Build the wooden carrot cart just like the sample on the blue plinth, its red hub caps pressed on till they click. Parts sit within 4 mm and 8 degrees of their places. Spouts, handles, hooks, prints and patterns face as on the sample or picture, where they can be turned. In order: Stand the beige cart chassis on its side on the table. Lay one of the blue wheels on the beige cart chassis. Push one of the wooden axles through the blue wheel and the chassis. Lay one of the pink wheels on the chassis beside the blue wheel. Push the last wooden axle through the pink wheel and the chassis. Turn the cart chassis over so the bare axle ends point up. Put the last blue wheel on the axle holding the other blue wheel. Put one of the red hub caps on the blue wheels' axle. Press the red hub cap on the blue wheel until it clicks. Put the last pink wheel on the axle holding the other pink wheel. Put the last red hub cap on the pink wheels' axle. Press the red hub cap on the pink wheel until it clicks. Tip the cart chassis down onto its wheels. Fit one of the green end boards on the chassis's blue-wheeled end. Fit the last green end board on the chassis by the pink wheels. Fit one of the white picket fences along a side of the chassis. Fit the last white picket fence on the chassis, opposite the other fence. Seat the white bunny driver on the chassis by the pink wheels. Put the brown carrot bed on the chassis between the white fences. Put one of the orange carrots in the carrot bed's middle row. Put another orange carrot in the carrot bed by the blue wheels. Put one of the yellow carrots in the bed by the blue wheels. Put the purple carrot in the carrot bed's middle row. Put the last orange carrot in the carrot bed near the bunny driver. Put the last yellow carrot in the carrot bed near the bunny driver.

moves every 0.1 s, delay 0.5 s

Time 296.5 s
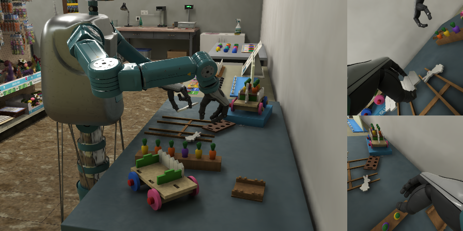C519 R531592529463586535592530524024t515527624i524567625m506567626e458551488 L514606601542589483421545541031t515485624i515423625m506456563e467585692

R520491549488505512500 L512490477496496492500e507491474
R514491550487505512500 L507495488498498495500e508490487
R506490552487505512500 Le505494496
R496493550487505512500 Lt499487498m500499499
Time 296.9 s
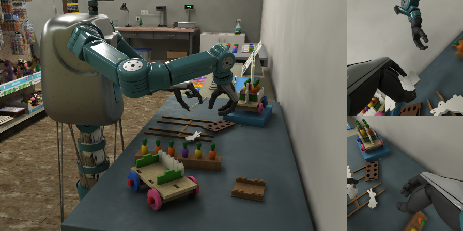C519 R540590546453580537588547511024t515527624i524567625m506567626e472553498 L523599586559578481427562527031t515485624i515423625m506456563e469586677

R487499546488505511500
R484505535492504508500
R486509519496502504500
R491508506
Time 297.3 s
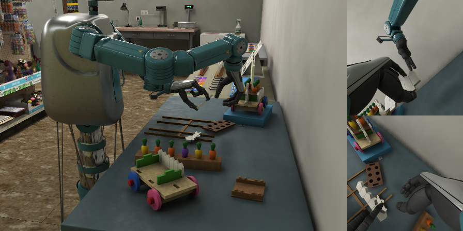C519 R546586570440576526577564493024t515527624i524567625m506567626e492546526 L528594577568570481433571520031t515485624i515423625m506456563e471583665

R496505501
R499501500
Lt502487499
hold
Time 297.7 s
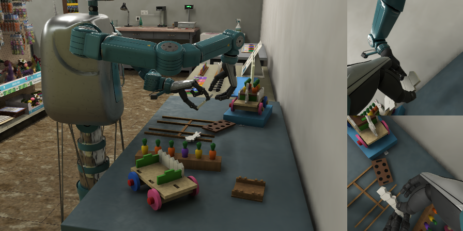C519 R540587584432571520568570480024t515527624i524567625m506567626e496545538 L528594577568570480433571520031t514485624i515423625m506455562e471583665

hold
hold
hold
R498503501499503501500
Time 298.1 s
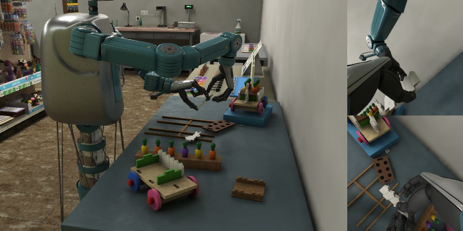C519 R539588584432571520568570480024t515527624i524567625m506567626e496546538 L528595577568570480433571520031t514485624i515423625m506455562e471583665

R495507501498505501500
R491511503498504501500
R489512503
R491510503499501500500
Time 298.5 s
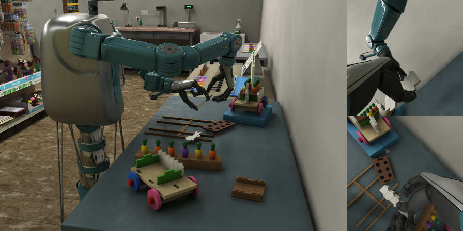C519 R539588584432571520568570480024t515527624i524567625m506567626e496546538 L528595577568570480433571520031t515485625i515423625m506455562e471583665

R495506502
hold
hold
R500500500t500503500i500497500m500496500
